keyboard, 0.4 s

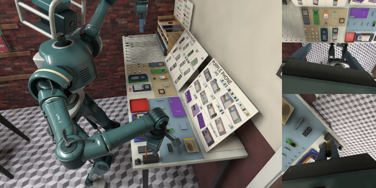R 51 694 434, 0 100 0, -41 0 -91, 13. L 3 375 1028, 0 100 0, -11 0 -99, 110. Base. Camera 776, -1 65 76, 100 2 0

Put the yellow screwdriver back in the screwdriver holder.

R> f1 z19
